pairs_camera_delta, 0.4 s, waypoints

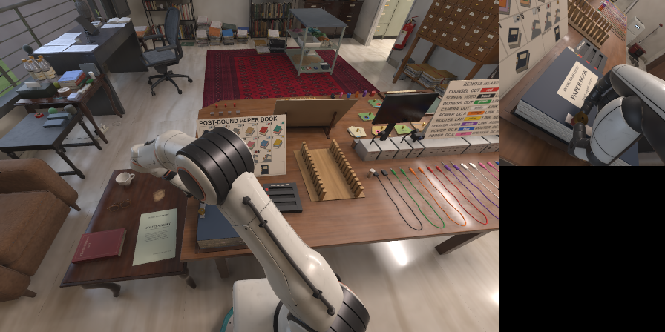R -193 125 855, -1 68 73, 100 -7 7, 8, tips 25 45 154, 25 85 156, 9 64 89, -14 61 79, -31 60 72. Base. Camera 802, 0 -68 -73

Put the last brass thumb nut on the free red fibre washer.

position x=+0 y=+5 z=+5 grip=-8 thumb thumb_x=+0 thumb_y=+2 thumb_z=-1 index index_x=+0 index_y=-2 index_z=-1 ring ring_x=+0 ring_y=+0 ring_z=+0 little little_x=+1 little_y=+0 little_z=+0 | base forward=+0 left=+0 turn_left=+0.0
